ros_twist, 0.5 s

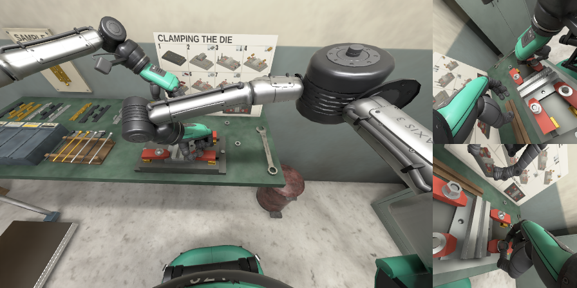R 410 11 70, -17 -24 -96, 80 -59 1, 7, tips 18 31 106, 18 62 108, 6 44 66, -10 42 58, -22 41 53. L 556 101 133, 1 0 -100, 12 99 0, 33, tips 15 -23 125, 24 -71 125, 7 -71 125, -10 -40 66, -21 -39 59. Base. Camera 143 -8 427, 64 -7 -76, -9 -100 1

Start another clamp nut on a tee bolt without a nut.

right_twist: {linear: {x: 0.000, y: 0.000, z: 0.000}, angular: {x: 0.00, y: 0.00, z: 0.00}}
right_gripper: {position: 0.013}
right_thumb: {thumb_x: -0.003, thumb_y: -0.013, thumb_z: 0.002}
right_index: {index_x: 0.000, index_y: 0.016, index_z: 0.002}
right_middle: {middle_x: 0.000, middle_y: 0.000, middle_z: 0.000}
right_ring: {ring_x: 0.000, ring_y: 0.000, ring_z: 0.000}
right_little: {little_x: 0.000, little_y: 0.000, little_z: 0.000}
left_twist: {linear: {x: 0.000, y: 0.000, z: 0.000}, angular: {x: 0.00, y: 0.00, z: 0.00}}
left_gripper: {position: 0.045}
left_thumb: {thumb_x: 0.000, thumb_y: 0.005, thumb_z: 0.000}
left_index: {index_x: 0.000, index_y: -0.004, index_z: 0.000}
left_middle: {middle_x: 0.000, middle_y: -0.005, middle_z: 0.000}
left_ring: {ring_x: 0.000, ring_y: 0.000, ring_z: 0.000}
left_little: {little_x: 0.000, little_y: 0.000, little_z: 0.000}
cmd_vel: {linear: {x: 0.000, y: 0.000}, angular: {z: 0.000}}
